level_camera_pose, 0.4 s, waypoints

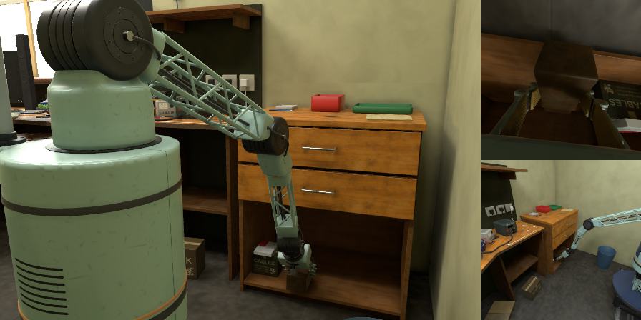R 261 871 1576, 25 73 64, -93 -1 37, 84. Base. Camera 987, 0 22 98, 100 1 0
R565718644525573564407499537084 B500500500

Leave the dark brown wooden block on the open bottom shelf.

R575718650526572565407499537071
